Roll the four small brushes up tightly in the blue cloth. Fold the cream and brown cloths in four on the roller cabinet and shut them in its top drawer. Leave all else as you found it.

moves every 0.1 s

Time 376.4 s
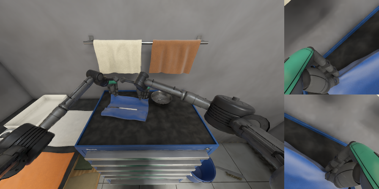C538 R497604376492600502520500598000t513537625i520552626m504551625r487547621l472549609e565558299 L452604384508600499481500402000t516462625i523448626m504449625r487453622l472451609e412575284 E500536

R498490490 L498490491
R498490490 L497490490
R498491488499500500500 L498492488
R498492487 L497492487
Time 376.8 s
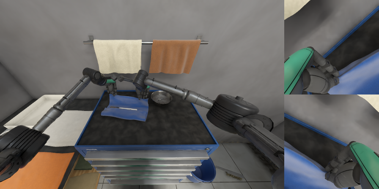C538 R496600371492600501520500598000t513537625i520552626m504551625r487547621l472549609e567557299 L451600379508600499481500402000t516462625i523448626m504449625r487453622l472451609e409575282 E500536

R498493486e506496500 L497493486
R497494486 L497493485
R497494485 L497493485
R497494484 L497494485
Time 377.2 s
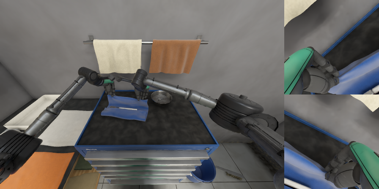C538 R495597366492600501519501598000t513537625i520552626m504551625r487547621l472549609e569556299 L450597374508600499481500402000t516462625i523448626m504449625r487453622l472451609e405576279 E500536

R498494485 L497494485
R498494486 L497494486i497514494
R499496491 L498496491
hold
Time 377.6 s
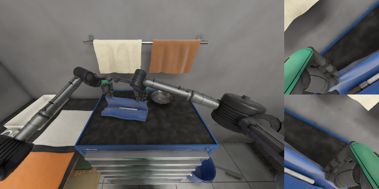C538 R494595360492600501520501598000t513537625i520552626m504551625r487547621l472549609e570556299 L449595368508600499481500402000t516462625i522448626m504449625r487453622l472451609e402576276 E500536

hold
hold
hold
hold
hold
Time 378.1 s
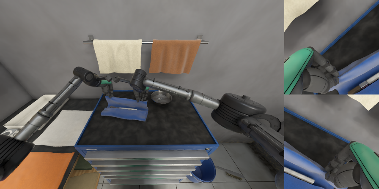C538 R494595360492600501520501598000t513537625i520552626m504551625r487547621l472549609e570556299 L449595368508600498481500402000t516462625i522448626m504449625r487453622l472451609e402576276 E500536

R499499494 L499499494
R497499489 L498498489
R497498486 L497498486
R497498486501499500500 L498498485
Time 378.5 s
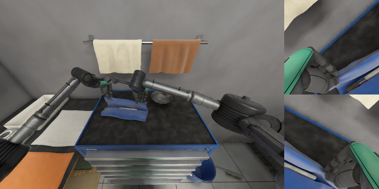C538 R493595357492600501520501598000t513537625i520552626m504551625r487547621l472549609e571557299 L448595365508600498481500402000t516462625i522448626m504449625r487453622l472451609e400577273 E500536

R497498486 L498498486
R497499486 L498498486499500499500
R497499487 L498499487
R497500487e502499500 L498500488
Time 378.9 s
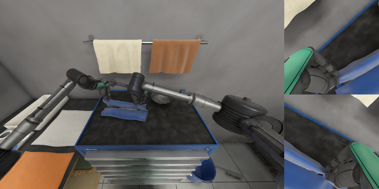C538 R492594352492600502519500598000t513537625i520552626m504551625r487547621l472549609e571558298 L447594359509600498481500402000t516462625i522448626m504449625r487453622l472451609e396577270 E500536

R497502488500500501500e502499500 L498502489
R498503489 L498503489
R498505490 L498504489
R498505490 L498505490
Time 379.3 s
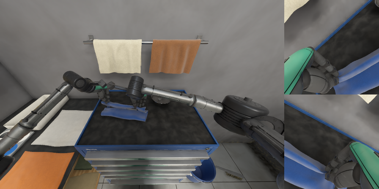C538 R491595347491600502519500598000t513537625i520552626m504551625r487547621l472549609e572558298 L447595355509600498481500402000t516462625i522448626m504449625r487453622l472451609e394577266 E500536

R498505489 L498505490e492497490
R498505489 L498505490
R498505490 L498505490
R498506490 L498506490
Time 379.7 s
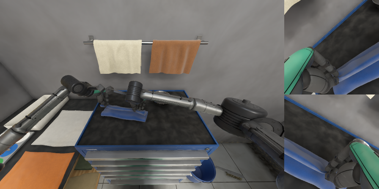C538 R490598343491600502519500598000t513537625i520552626m504551625r487547621l472549609e572560298 L446598351509600498481500402000t516462625i522448626m504449625r487453622l472451609e391577262 E500536

R498505492 L498505492
R499505493 L498505493
R499505493 L499505493
R499505493 L499505494
